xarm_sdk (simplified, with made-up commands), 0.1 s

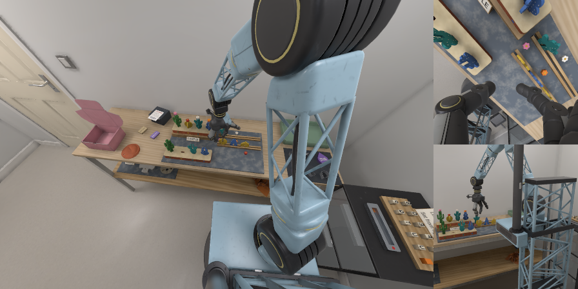R 553 228 990, 2 -1 -100, 69 -72 2, 37, tips 0 -31 176, 30 124 157, 0 30 179, -30 124 157. Camera 13 208 1650, 59 4 -81, 7 -100 0
arm.set_servo_cartesian([552.7, 227.7, 990.4, 178.8, -0.1, 43.5])
arm.set_gripper_position(208)
arm.move_thumb(0.0, -31.0, 175.9)
arm.move_index(30.3, 124.5, 156.9)
arm.move_middle(0.0, 29.5, 178.5)
arm.move_ring(-30.3, 124.2, 156.9)

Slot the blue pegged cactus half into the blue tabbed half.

arm.set_servo_cartesian([570.1, 195.9, 987.3, 178.8, -0.1, 25.0])
arm.set_gripper_position(211)
arm.move_thumb(0.0, -31.3, 175.9)
arm.move_index(30.3, 124.1, 157.4)
arm.move_middle(0.0, 29.2, 178.5)
arm.move_ring(-30.3, 124.0, 157.1)
